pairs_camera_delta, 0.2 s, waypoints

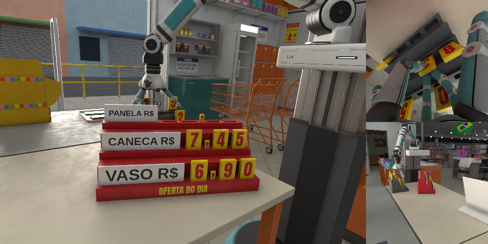R -125 -44 898, -5 97 26, -53 -25 81, 21, tips 0 -18 147, 112 -36 130, 11 15 146, -11 15 147, -113 -36 129. Base. Camera 338, 6 -96 -26

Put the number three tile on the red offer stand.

position x=+0 y=+3 z=+1 rotation rx=+0.0 ry=+0.0 rz=+0.1 grip=+1 index index_x=+1 index_y=-1 index_z=-2 middle middle_x=-1 middle_y=+0 middle_z=-1 ring ring_x=+0 ring_y=+0 ring_z=+0 little little_x=+0 little_y=+0 little_z=+0 | base forward=+0 left=+0 turn_left=+0.0
